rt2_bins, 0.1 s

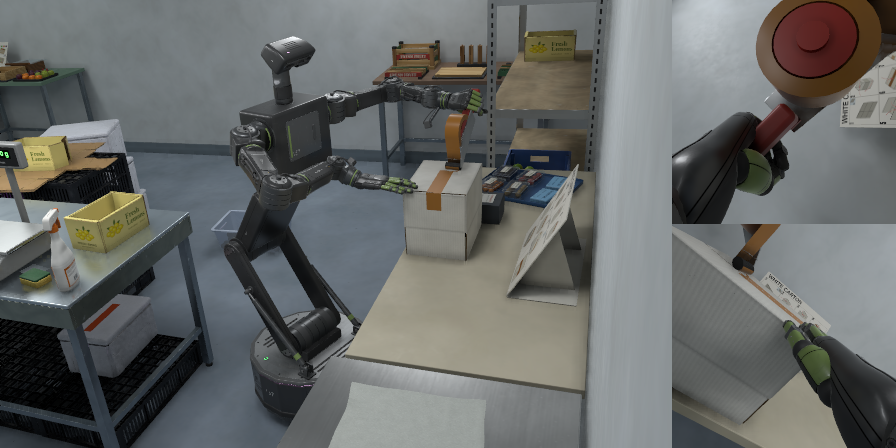R 453 17 972, 42 17 -89, 82 34 46, 31, tips 56 104 74, 26 145 94, 6 155 100, -18 143 100, -40 123 85. L 575 419 1179, 81 42 -41, -59 61 -53, 0, tips 10 -54 112, 21 -39 99, 6 -37 71, -9 -32 68, -19 -31 76. Base. Camera 1670 -1548 1845, -62 66 -42, 75 65 -9

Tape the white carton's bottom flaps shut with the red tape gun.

0 127 128 128 128 128 128 214 128 128 128 128 128 128 127 127 128 128 128 128 128 128 128 113 128 126 129 129 138 255 128 128 128 128 128 128 128 128 128 128 128 128 128 128 128 128 128 128
